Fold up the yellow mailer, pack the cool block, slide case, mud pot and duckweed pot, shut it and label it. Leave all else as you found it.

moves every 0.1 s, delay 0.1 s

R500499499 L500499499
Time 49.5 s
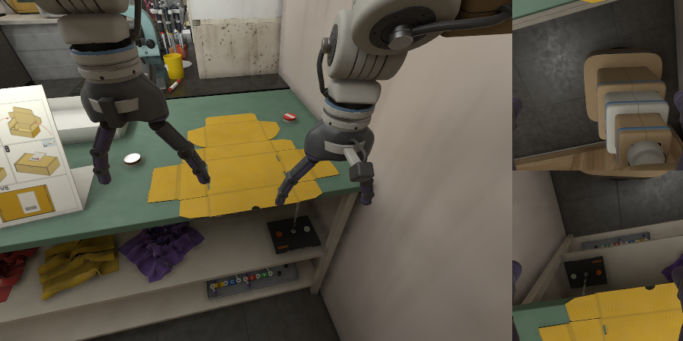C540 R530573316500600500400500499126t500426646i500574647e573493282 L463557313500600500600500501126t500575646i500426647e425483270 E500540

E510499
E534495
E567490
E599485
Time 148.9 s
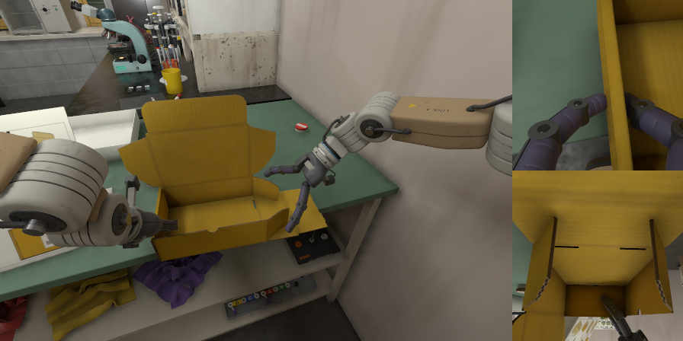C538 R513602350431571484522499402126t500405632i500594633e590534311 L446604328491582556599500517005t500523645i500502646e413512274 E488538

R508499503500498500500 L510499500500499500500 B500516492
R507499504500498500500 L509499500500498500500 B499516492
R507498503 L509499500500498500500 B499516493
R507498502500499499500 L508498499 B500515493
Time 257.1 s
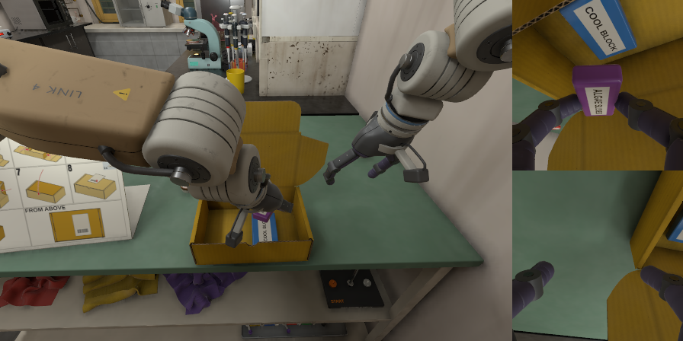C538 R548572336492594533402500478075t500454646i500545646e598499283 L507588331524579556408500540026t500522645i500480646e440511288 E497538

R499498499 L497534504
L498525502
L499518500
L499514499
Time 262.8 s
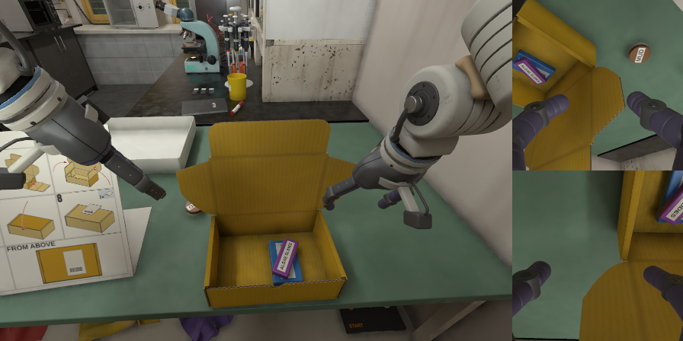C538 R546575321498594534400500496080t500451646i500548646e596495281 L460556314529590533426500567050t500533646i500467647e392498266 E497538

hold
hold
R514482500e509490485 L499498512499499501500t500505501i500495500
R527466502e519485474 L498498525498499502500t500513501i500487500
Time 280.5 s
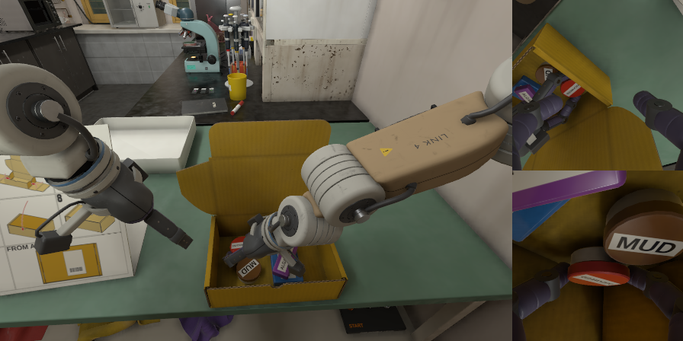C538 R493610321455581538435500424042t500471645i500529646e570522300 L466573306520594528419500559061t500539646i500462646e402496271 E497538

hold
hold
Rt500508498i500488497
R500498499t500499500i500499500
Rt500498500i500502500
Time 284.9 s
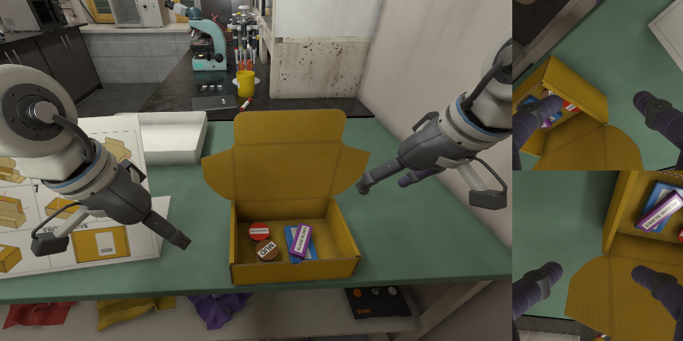C538 R555564321490591540403500476059t500462646i500537646e608494268 L466573305520594528419500559061t500539646i500462646e399496268 E497538

B465534502
R499499500 B473526502
B482518501
hold
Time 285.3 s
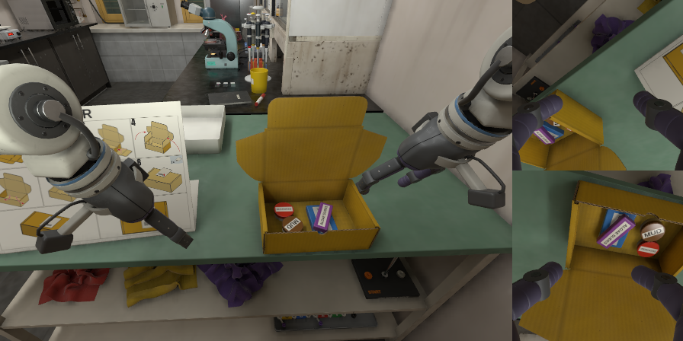C538 R556564322491591540403501476059t500462646i500537646e610494271 L466573306520594528419500559061t500539646i500462646e402496272 E497538

hold
hold
hold
hold
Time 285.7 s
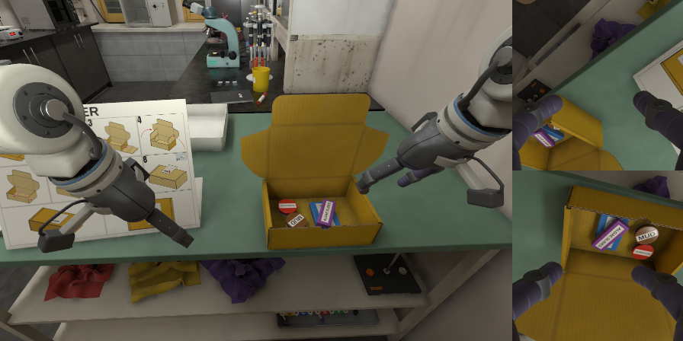C538 R555565321490591539403500476059t500462646i500537646e610494270 L466573306520594528419500559061t500539646i500462646e401496271 E497538

hold
hold
R502499501500499500500t500501500i500499500 L502497502501501499500t500499500i500501500
R510498507502494502500t500512500i500488500 L510490513504504495500t500495500i500505500
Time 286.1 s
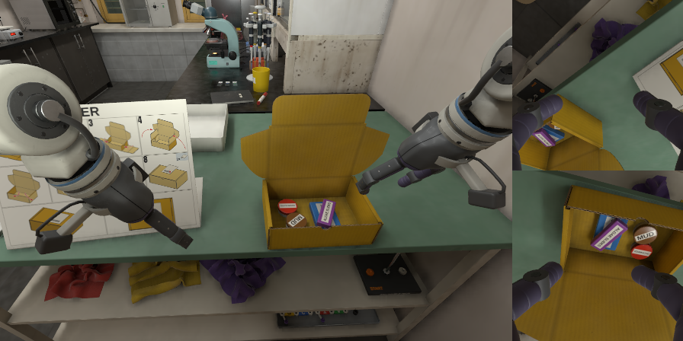C538 R556565321490591540403500476059t500462646i500537646e610494270 L466573306520594528419500559061t500539646i500462646e401496271 E497538

R518497514504490504500 L518482526508507491500
R523497518505488505500t500504500i500497500 L523478532510508489500t500495500i500505500
R525497518506487505500t500507499i500488498 L523478534511508488500t500495500i500505500
R524497518506487504500t500503500i500497500 L522478534511508487500t500496499i500506499
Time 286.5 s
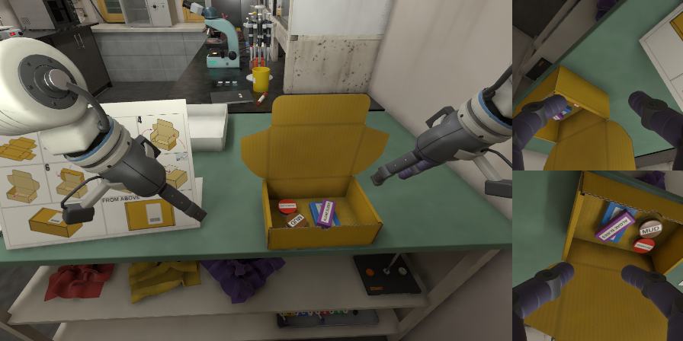C538 R562564327480589542407497464040t500472646i500528646e620501267 L473567316533588534425503566052t500534646i500466646e400499272 E497538

R523497518505487504500t500511497i500484496 L522478533511509487500t500486497i500520495
R521497518505487504500t500499501i500501501 L522478533510509488500t500495499i500507499e500511508
R522497518506487504500t500498501i500503501 L522479533510508488500t500502501i500497501
R522497520506486505500 L523478534511509487500
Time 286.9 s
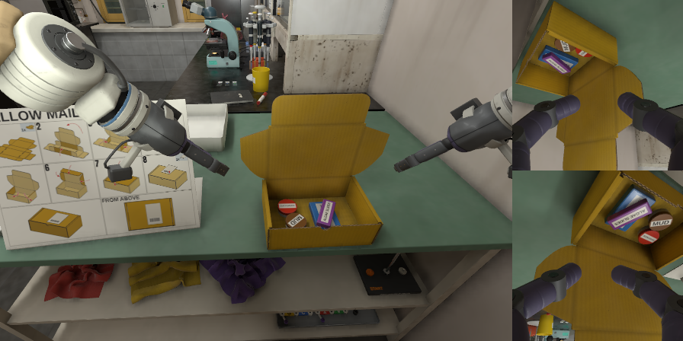C538 R573563337464583543418494443026t500477645i500520645e630513262 L485556333554573541436505577029t500524644i500479644e399505277 E497538

R520497520506486505500 L523478534511509487500
R518497521506485505500 L523478534511508487500
R515498522506485505500 L523479533511508487500
R510498522507485505500 L522483531510507489500
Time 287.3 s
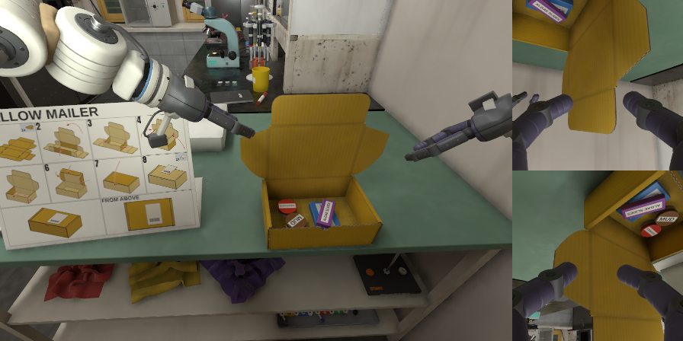C538 R581562345450577540431493428034t500474646i500525646e631516263 L495548347570558543446503584043t500530646i500471646e402510281 E497538

R506498521507485505500 L522488527508506491500
R503499521506485505500 L522496519505504493500
R501499521506485505500 L519503511
R499499522507485506500 L518506508
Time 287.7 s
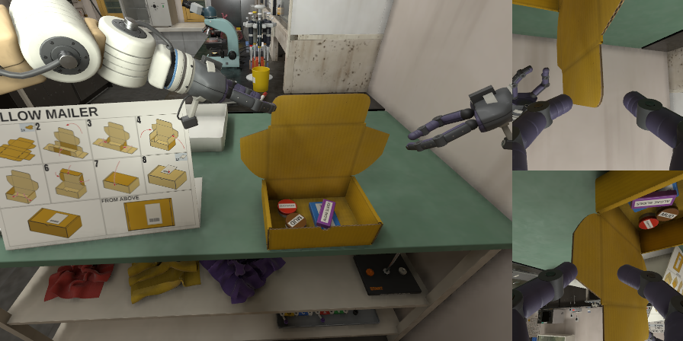C538 R584562355436569533451495413034t500474646i500525646e625516272 L505543359580544541454500589043t500530646i500470646e410516287 E497538

R498499520507486506500 L516507507
R498499511504491503500 L510505504
L503501500
R499498498501500500500 L499498497501500500500
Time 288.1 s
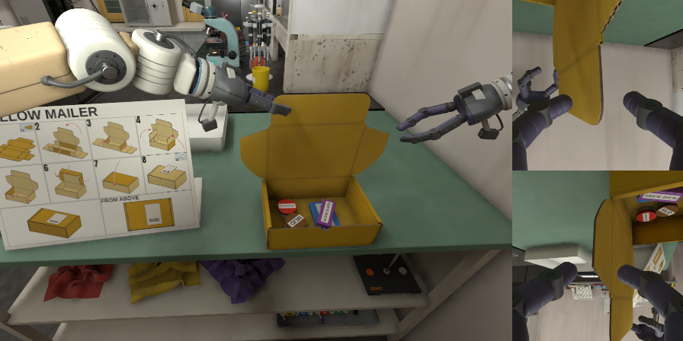C538 R583562362425562524469499405034t500474646i500525646e613518284 L511547362580543541454501589043t500530646i500470646e417519289 E497538

R499498498
hold
hold
hold
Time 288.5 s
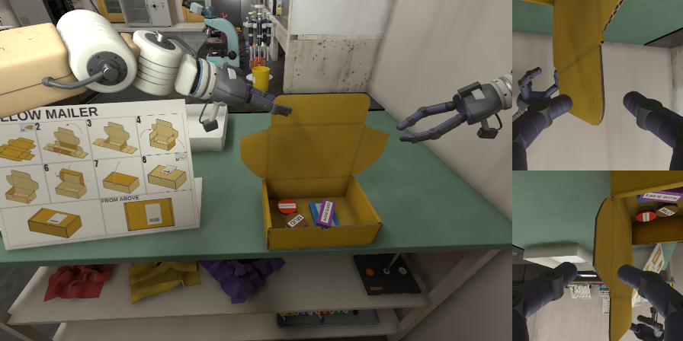C538 R584562363425562524469500405034t500474646i500525646e613519285 L511547362580543542454500589043t500530646i500470646e417519290 E497538

R498498497
R497497496 L498498497
L497498497
R498498497
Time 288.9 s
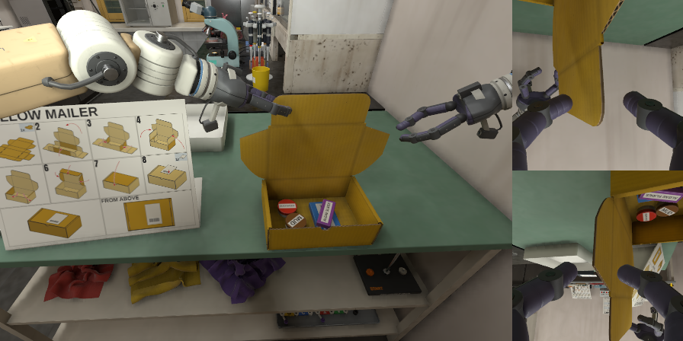C538 R583562362425562524469500405034t500474646i500525646e614518284 L511547362580543542454500589043t500530646i500470646e417519289 E497538

hold
hold
Lt500495500i500504500
hold
L499499498t500495500i500504500
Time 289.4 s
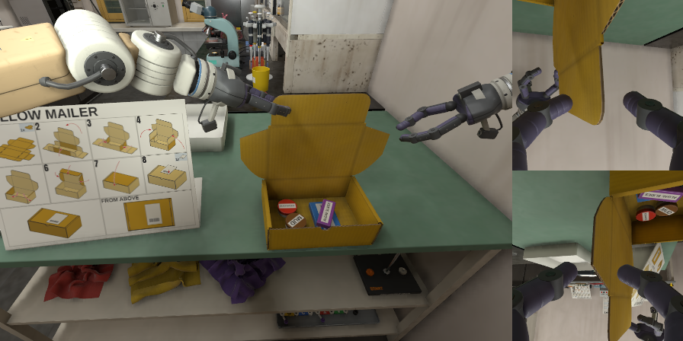C538 R583562362425562524469500405034t500474646i500525646e614518284 L511546362580543542454500589042t500530646i500471646e416519289 E497538

Lt500495500i500504500
Lt500495500i500504500
Lt500495500i500504500
Lt500495500i500504500
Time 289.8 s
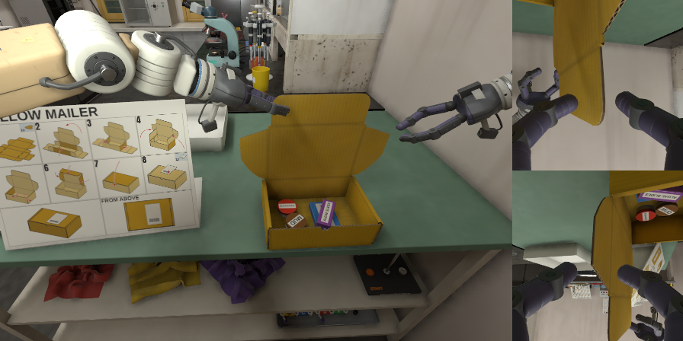C538 R583562362425562524469500405034t500474646i500525646e614518284 L511547362580543542454500589029t500522646i500476646e416519289 E497538

Lt500495500i500504500
Lt500495500i500504500
Lt500495500i500504500
Lt500495500i500504500
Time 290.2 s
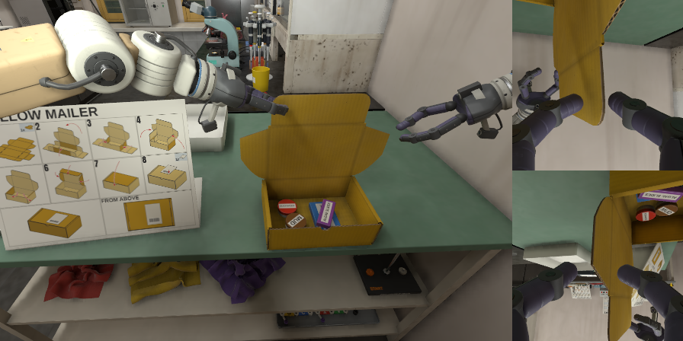C538 R583562362425562524469500405034t500474646i500525646e614518284 L511547362580543542454500589018t500516646i500481646e416519289 E497538

Lt500495500i500504500
Lt500495500i500504500
Lt500495500i500504500
Lt500495500i500504500
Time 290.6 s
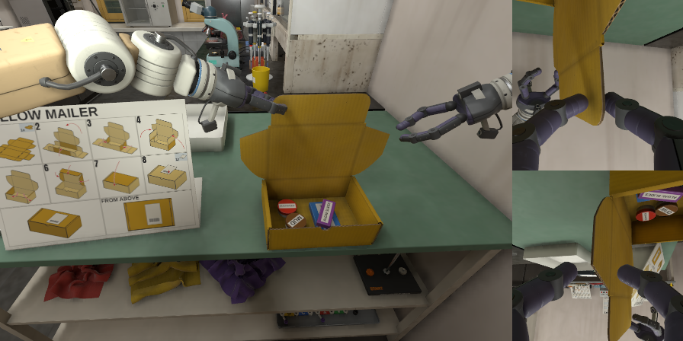C538 R583562362425562524469500405034t500474646i500525646e614518284 L511547362580543542454500589009t500511646i500485646e416519289 E497538

Lt500498499i500502499
Lt500492496i500512495
Lt500484491i500523488
Lt500478487i500531482
hold
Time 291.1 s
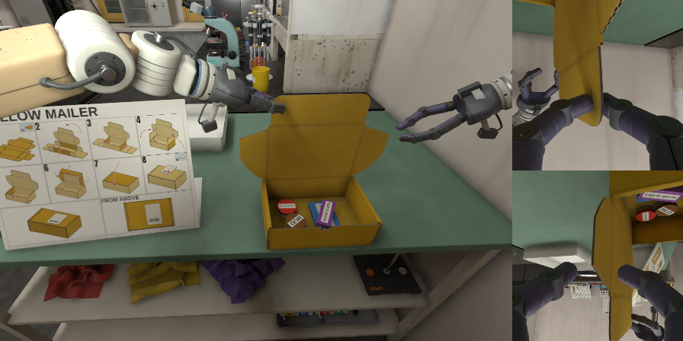C538 R583562362425562524469500405034t500474646i500525646e614518284 L511547362580543542454500589000t500505645i500490645e416519289 E497538

Li500529483
L499498498t500480488
hold
L499498498
L499498497
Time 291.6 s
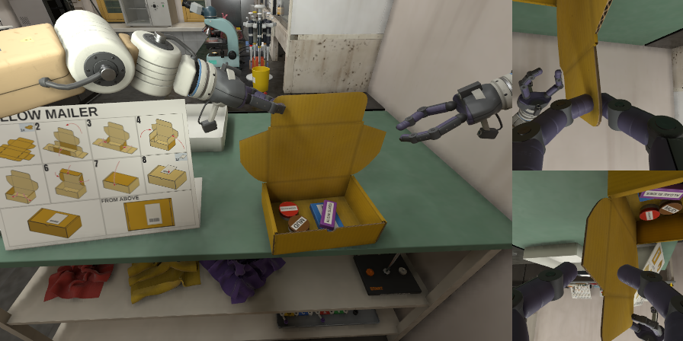C538 R583562362425562524469500405034t500474646i500525646e614518284 L511547362580543541454500589000t500505645i500490645e416519289 E497538

hold
hold
L499498498
L499498496502500501500
L499499494507502503500
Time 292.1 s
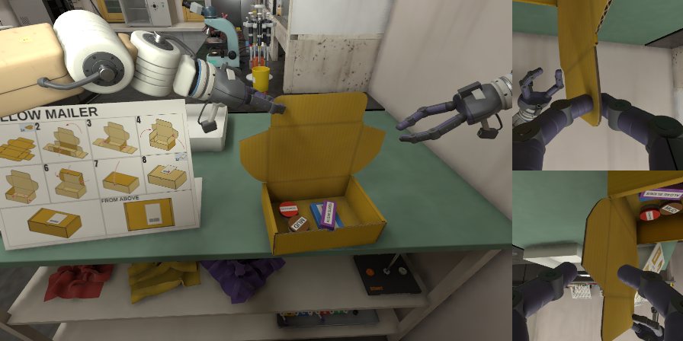C538 R583562362425562524469500405034t500474646i500525646e614518284 L511546361580543541454500589000t500504645i500490645e416519289 E497538

L499499493512503506500
L500500491515504508500e499492497
L500500490518505510500e499489496
L500502489520506512500
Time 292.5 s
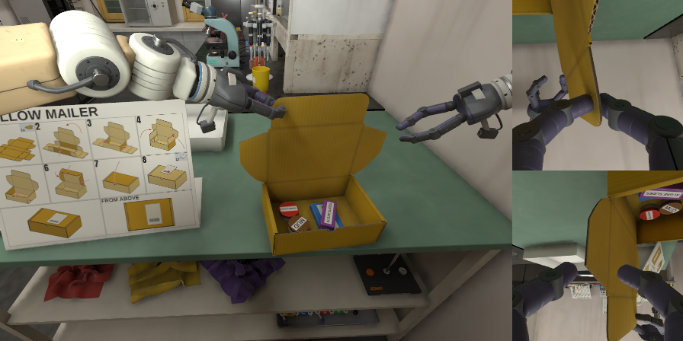C538 R583562362425562524469500405034t500474646i500525646e614518284 L511547359579542544459483590000t500505645i500490645e414517288 E497538

L499504489521507513500
L499507488523508516500
L499510489524507516500
L498514490526507515500
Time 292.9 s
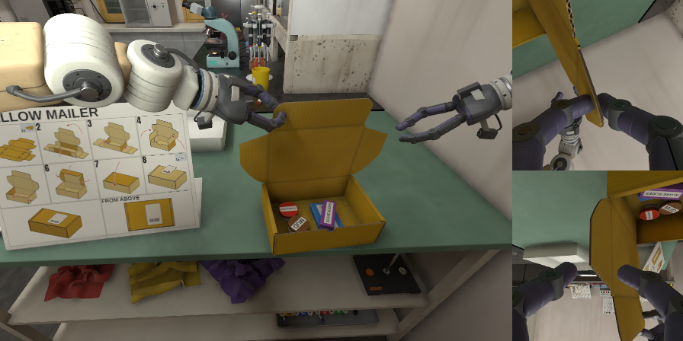C538 R583562363425562524469500405034t500474646i500525646e614519284 L512547355576542550475448582000t500505645i500490645e413512286 E497538

L498517492527507514500
L497519493527506513500e500505502
L497520494526506513500i500525485e502506503
L498519495527505513500e503507504
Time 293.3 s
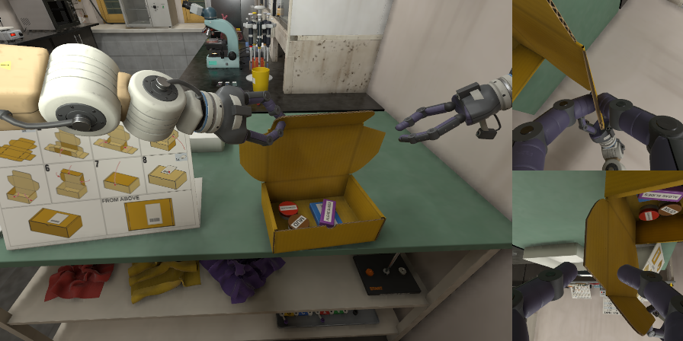C538 R583562363425562524469500405034t500474646i500525646e613519285 L512551351574534558495417555000t500506645i500492644e411511286 E497538

L498517497527505513500
L497516498528507513500
L497516499528509512500
L497515502529511512500i500527484e491536509
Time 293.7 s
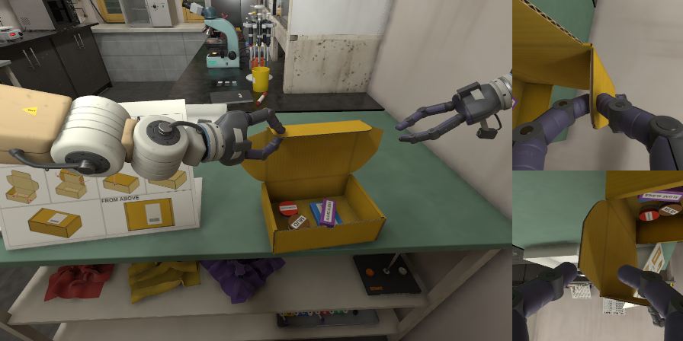C538 R583562363425562524469500405034t500474646i500525646e613519284 L512557350574523563516403517000t500505644i500492645e412515287 E497538

L497515504529511511500e491543509
L496514505528510509500e496537507
L497511504522508507500e497529505
L497506502512504504500e497519503
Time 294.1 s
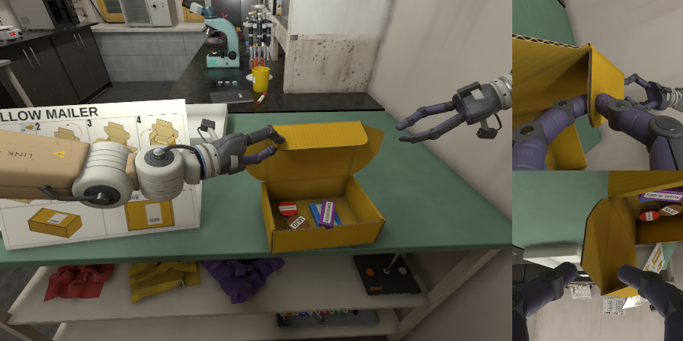C538 R583562363425562524469500405034t500474646i500525646e614519284 L512563351581510557531409472000t500504644i500491645e409529290 E497538

Lt500481489i500528482e500507501
hold
hold
hold
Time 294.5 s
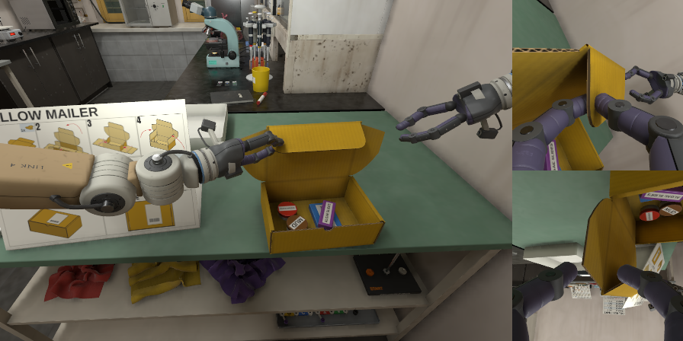C538 R583562362425562524469500405034t500474646i500525646e614518284 L512564352583507555533414461000t500504644i500491645e408533291 E497538

L499495500488496497500t500489495i500517492
L499489501476492493500t500499500i500502500
L500486498470489490500t500502500i500498500
L500486496468487489500t500504500i500496500
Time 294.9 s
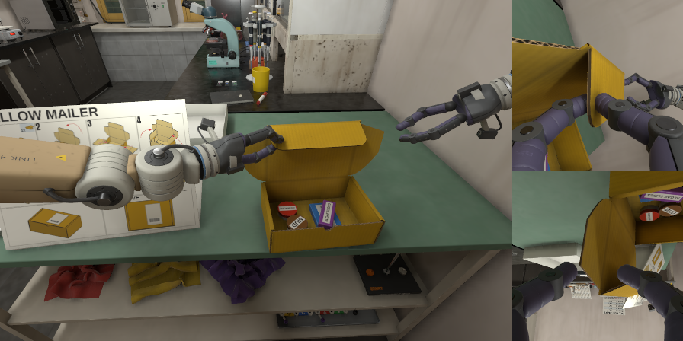C538 R583562362425562524469500405034t500474646i500525646e614519284 L512561352579514559528405485000t500505645i500490646e408528290 E497538

L500486496468488488500t500511500i500491499
L498486497470491487500t500520500i500485500
L489490496481495492500t500521500i500488500
L478494494493498497500t500512501i500493501e485492492
